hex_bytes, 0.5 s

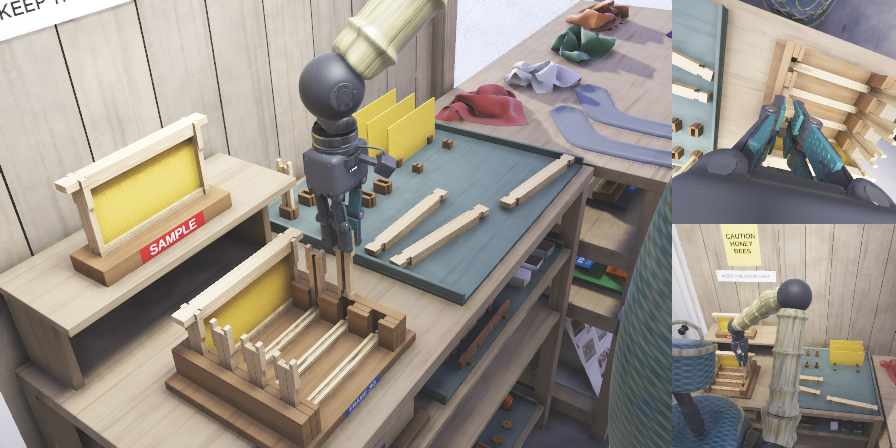R -22 557 823, 0 100 -1, -60 -1 -80, 10. Base. Camera 1614, -3 55 84, 100 5 0

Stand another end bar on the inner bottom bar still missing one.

804801932800800800FFF800800800
